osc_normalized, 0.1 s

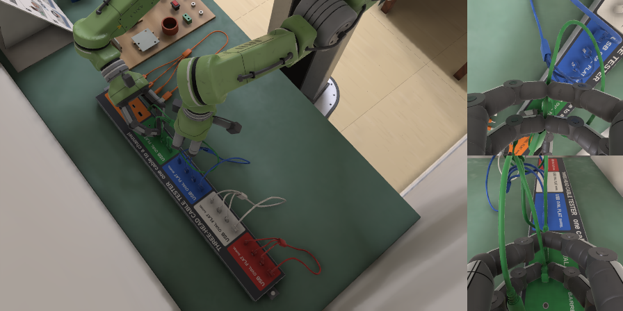R 605 -45 62, 21 88 -42, 98 -22 2, 0, tips 18 -4 144, 18 4 145, -18 7 145, -18 -9 146. L 586 52 130, 4 -10 -99, 96 29 0, 0, tips 18 8 131, 18 -5 131, -18 -6 131, -18 7 131. Base. Camera 856 308 980, -32 -17 -93, -61 79 6

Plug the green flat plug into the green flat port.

[0.000, 0.000, 0.000, 0.000, 0.000, 0.000, 1.00, 0.000, 0.000, 0.000, 0.000, 0.000, 0.000, 0.000, 0.000, 0.000, 0.000, 0.000, 0.000, 0.000, 0.000, 0.000, 0.000, 0.000, 0.000, 1.00, 0.000, 0.000, 0.000, 0.000, 0.000, 0.000, 0.000, 0.000, 0.000, 0.000, 0.000, 0.000, 0.000, 0.000, 0.000]
